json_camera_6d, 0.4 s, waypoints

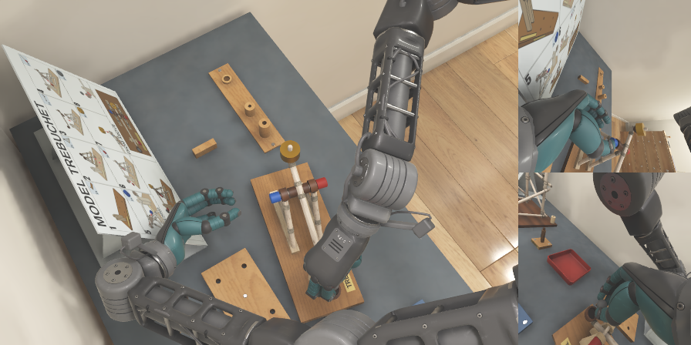R 118 178 994, 4 47 88, -70 65 -31, 13, tips 16 32 124, 24 60 125, 7 59 125, -10 43 55. L -50 56 1039, 95 -29 12, 26 49 -83, 30, tips 15 -24 124, 24 -69 125, 7 -70 125, -10 -40 66. Base. Camera 1108, -4 -46 -89
{"right": {"position": [0.118, 0.178, 0.994], "rotation": [0.715, 0.603, -0.354, -0.698, 0.645, -0.310], "gripper": 0.013, "thumb": [0.016, 0.032, 0.124], "index": [0.024, 0.060, 0.125], "middle": [0.007, 0.059, 0.125], "ring": [-0.010, 0.043, 0.055]}, "left": {"position": [-0.050, 0.056, 1.039], "rotation": [-0.185, -0.819, -0.542, 0.258, 0.492, -0.831], "gripper": 0.030, "thumb": [0.015, -0.024, 0.124], "index": [0.024, -0.069, 0.125], "middle": [0.007, -0.070, 0.125], "ring": [-0.010, -0.040, 0.066]}, "base": [0.000, 0.000, 0.000]}

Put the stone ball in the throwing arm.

{"right": {"position": [0.119, 0.179, 1.001], "rotation": [0.714, 0.604, -0.354, -0.699, 0.644, -0.310], "gripper": 0.000, "thumb": [0.016, 0.043, 0.121], "index": [0.023, 0.054, 0.123], "middle": [0.006, 0.054, 0.123], "ring": [-0.010, 0.043, 0.055]}, "left": {"position": [-0.050, 0.056, 1.039], "rotation": [-0.185, -0.819, -0.542, 0.258, 0.492, -0.831], "gripper": 0.031, "thumb": [0.015, -0.024, 0.124], "index": [0.023, -0.070, 0.125], "middle": [0.007, -0.070, 0.125], "ring": [-0.010, -0.040, 0.066]}, "base": [0.000, 0.000, 0.000]}
